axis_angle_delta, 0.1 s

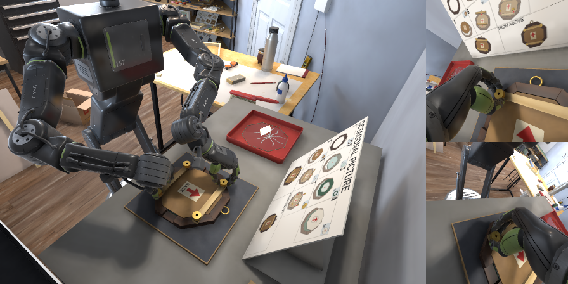R 457 -204 50, 0 0 -100, -77 64 0, 16, tips 15 31 124, 24 61 125, 6 64 125, -10 40 63, -21 39 57. L 573 -38 51, 0 0 -100, -63 -78 0, 16, tips 15 -31 124, 23 -63 125, 5 -62 124, -10 -40 63, -21 -40 56. Base. Camera 879 -453 632, -50 59 -64, 74 67 4

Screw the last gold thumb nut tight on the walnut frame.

right position: 0.0 0.1 0.0; rotation: -0.01 -0.01 -1.00 22.0; gripper: 0.1; thumb: 0.2 1.8 -0.6; index: -0.2 -0.9 -0.3; middle: -0.1 -1.0 -0.4; ring: 0.0 0.0 -0.2; little: 0.1 0.1 -0.2
left position: 0.0 0.1 0.0; rotation: 0.00 0.00 -1.00 21.0; gripper: 0.1; thumb: 0.2 -1.8 -0.5; index: -0.2 1.1 -0.4; middle: 0.0 0.8 -0.4; ring: 0.0 0.0 -0.2; little: 0.1 -0.1 -0.2
base: 0.0 0.0 0.0
